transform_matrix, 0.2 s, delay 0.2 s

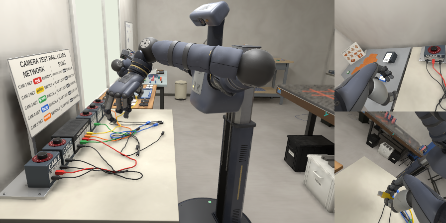R 372 -417 156, -1 -7 -100, -98 22 0, 10, tips 16 35 124, 23 59 125, 6 59 126, -10 43 56, -22 42 51. L 497 362 298, 4 -6 -100, -82 -58 0, 34, tips 15 -23 124, 24 -71 125, 7 -72 125, -10 -40 66, -22 -39 60. Base. Camera 512 1080 544, -21 -93 -31, -98 22 1
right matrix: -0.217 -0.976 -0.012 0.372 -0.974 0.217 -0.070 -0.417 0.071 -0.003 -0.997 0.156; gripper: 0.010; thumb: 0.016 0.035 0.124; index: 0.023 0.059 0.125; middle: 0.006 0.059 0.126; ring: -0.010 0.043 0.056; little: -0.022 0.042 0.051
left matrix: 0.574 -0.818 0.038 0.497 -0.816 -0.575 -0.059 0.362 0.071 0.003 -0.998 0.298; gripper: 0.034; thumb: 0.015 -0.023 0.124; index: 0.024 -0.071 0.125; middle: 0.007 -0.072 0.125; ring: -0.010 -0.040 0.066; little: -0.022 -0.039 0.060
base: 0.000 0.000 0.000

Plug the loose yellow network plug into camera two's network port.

right matrix: -0.217 -0.976 -0.012 0.372 -0.973 0.218 -0.070 -0.418 0.071 -0.003 -0.997 0.156; gripper: 0.000; thumb: 0.015 0.040 0.122; index: 0.024 0.056 0.125; middle: 0.006 0.056 0.124; ring: -0.010 0.042 0.058; little: -0.021 0.041 0.052
left matrix: 0.574 -0.818 0.039 0.497 -0.816 -0.575 -0.059 0.362 0.071 0.002 -0.998 0.298; little: -0.021 -0.039 0.060
base: 0.000 0.000 0.006
